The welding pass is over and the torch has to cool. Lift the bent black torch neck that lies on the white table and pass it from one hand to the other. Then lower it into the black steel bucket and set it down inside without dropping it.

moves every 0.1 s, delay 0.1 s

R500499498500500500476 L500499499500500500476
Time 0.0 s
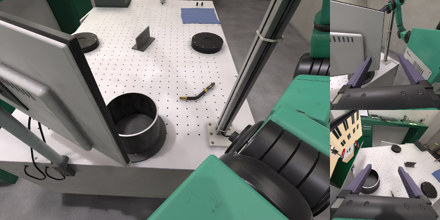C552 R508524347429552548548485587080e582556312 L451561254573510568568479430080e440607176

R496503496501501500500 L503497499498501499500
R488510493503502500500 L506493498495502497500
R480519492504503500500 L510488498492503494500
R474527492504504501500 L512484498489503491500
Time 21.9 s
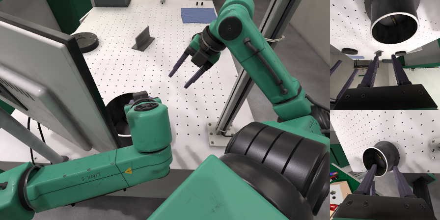C552 R514594350455588510582546466050e584583299 L485598332478561576405504470038e434570250

hold
L500499498
done
